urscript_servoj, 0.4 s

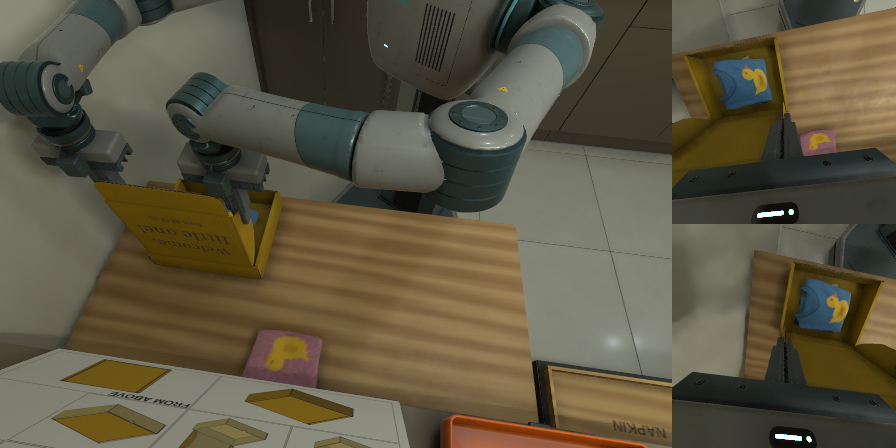R joints 89 31 -81 71 -94 98 7, 737 -245 222, 0 0 -100, -54 84 0, 3. L joints 101 9 -99 85 -79 84 104, 617 -41 222, 0 0 -100, -49 87 0, 2. Torso joints 703. Base. Camera 814 342 835, -41 -33 -85, -63 77 1
servoj([1.5567, 0.5422, -1.4058, 1.2434, -1.6370, 1.7115, 0.1194]) # right
rq_move(250) # right
servoj([1.7606, 0.1562, -1.7274, 1.4867, -1.3771, 1.4635, 1.8196]) # left
rq_move(250) # left
set_torso([0.703])
set_base([0.000, 0.000, 0.0000])

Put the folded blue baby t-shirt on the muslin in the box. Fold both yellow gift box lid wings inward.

servoj([1.5558, 0.5339, -1.4036, 1.2550, -1.6392, 1.7207, 0.3462]) # right
rq_move(247) # right
servoj([1.7658, 0.1381, -1.7385, 1.4603, -1.3665, 1.4570, 2.0130]) # left
rq_move(247) # left
set_base([0.000, 0.000, -0.0001])
